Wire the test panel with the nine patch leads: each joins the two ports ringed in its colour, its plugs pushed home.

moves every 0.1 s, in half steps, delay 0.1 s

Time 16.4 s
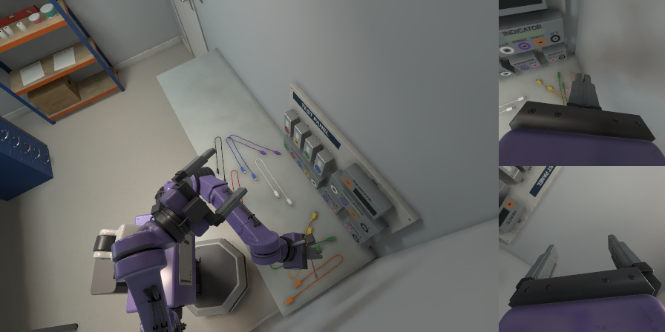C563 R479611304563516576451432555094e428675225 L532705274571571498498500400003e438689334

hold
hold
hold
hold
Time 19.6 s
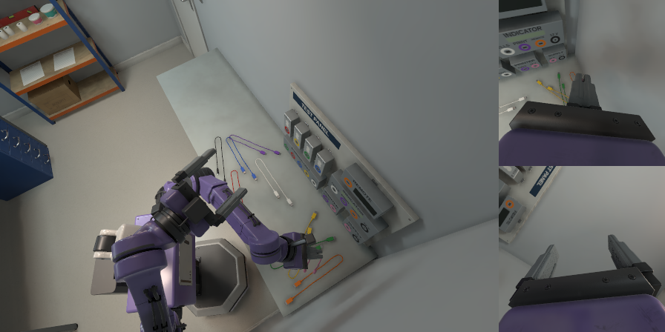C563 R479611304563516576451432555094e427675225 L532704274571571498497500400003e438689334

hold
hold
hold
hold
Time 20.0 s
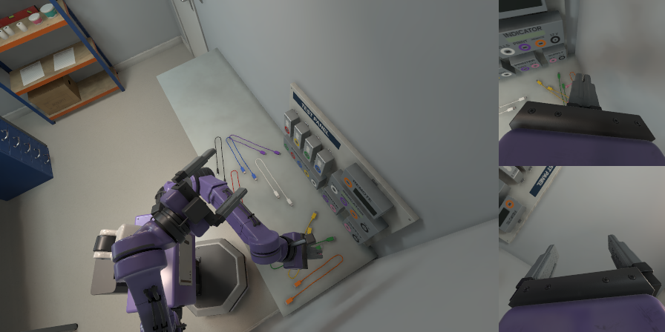C563 R479611304563516576451432555094e427675225 L532704274571571498497500400003e438689334

hold
hold
hold
hold
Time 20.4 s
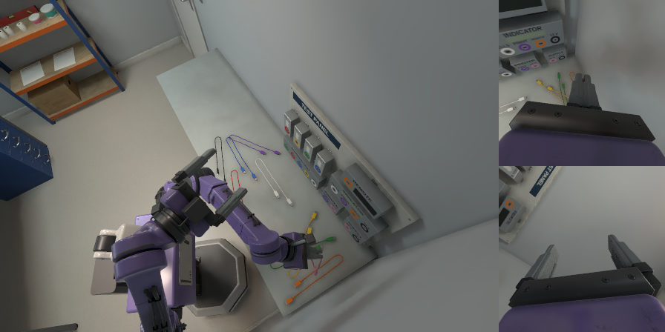C563 R479611304563516576451432555094e427675225 L532704274571571498497500400003e438689334

hold
hold
hold
hold
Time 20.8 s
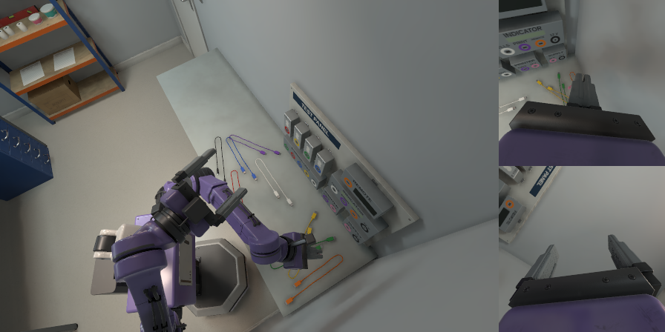C563 R479611304563516576451432555094e427675225 L532704274571571498497500400003e438689334

hold
hold
hold
hold
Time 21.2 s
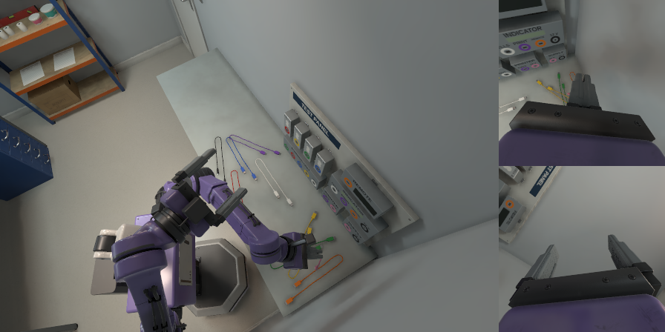C563 R479611304563516576451432555094e427675225 L532704274571571498497500400003e438689334

hold
hold
hold
hold
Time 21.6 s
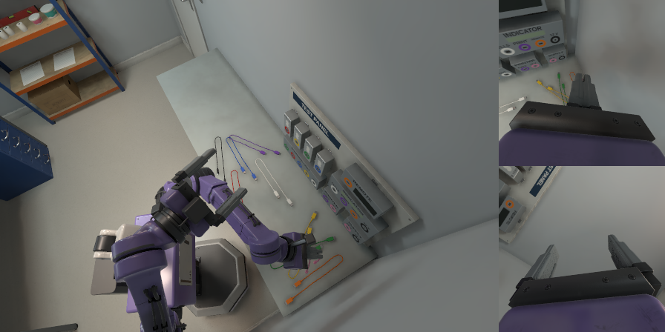C563 R479611304563516576451432555094e427675225 L532704274571571498497500400003e438689334

hold
hold
hold
hold
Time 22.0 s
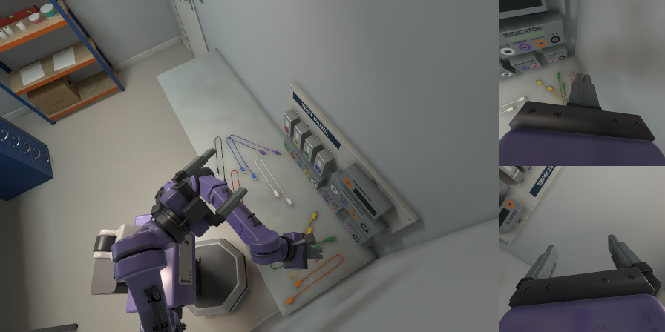C563 R479611304563516576451432555094e427675225 L532704274571571498497500400003e438689334

hold
hold
hold
hold
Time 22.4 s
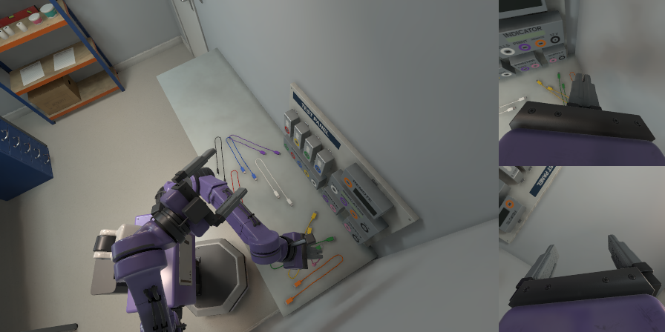C563 R479611304563516576451432555094e427675225 L532704274571571498497500400003e438689334

hold
L496502501
L470510511500500506500
L442520522500500513500
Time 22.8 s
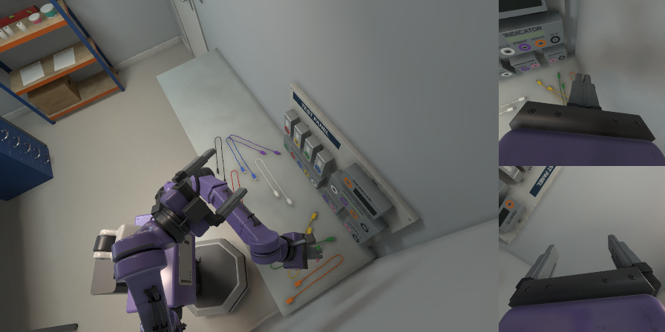C563 R479611304563516576451432555094e427675225 L532704274571571498497500400003e438689334

L420528532500500519500
L411532535501500521500
L411534535501500521500
L410536534501500521500
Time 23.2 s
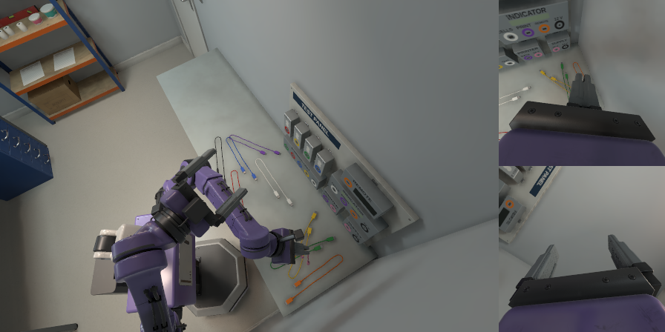C563 R479611304563516576451432555094e428675225 L521708279565576498497500400003e434686343

L412536533502500523500
L410534534502500523500
L411534535500500523500
L413536537501500521500e467494552
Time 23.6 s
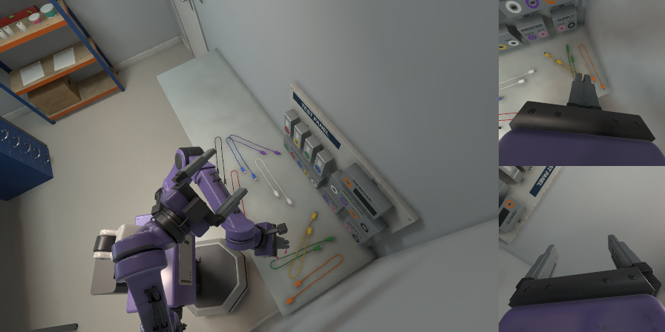C563 R479611304563516576451432555094e428675225 L506714284556583498497500400003e429684353

L429548546500500519500
L445562555502498518500
L458578568500498517500
L461586577502500516500
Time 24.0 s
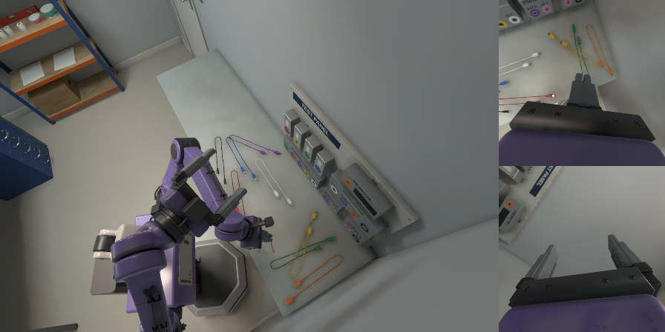C563 R479611304563516576451432555094e428675225 L493722292546589499497500400003e424684364

L461592583501500515500
L461596588501500515500
L460598590501500515500
L462598592501500515500
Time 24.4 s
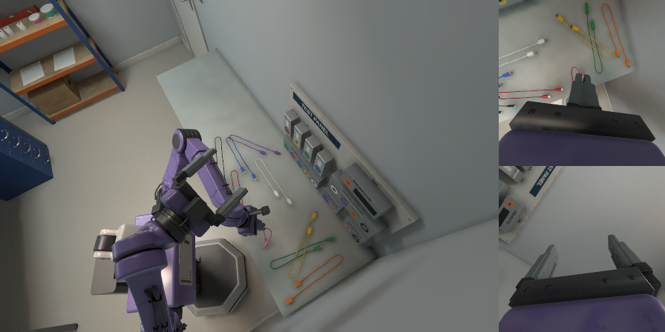C563 R479611305563516576451432555094e428675225 L486737305539592499497500400003e421690378

L465598593501500515500
L467598592501500515500
L469598593501500515500
L470598595501500515500
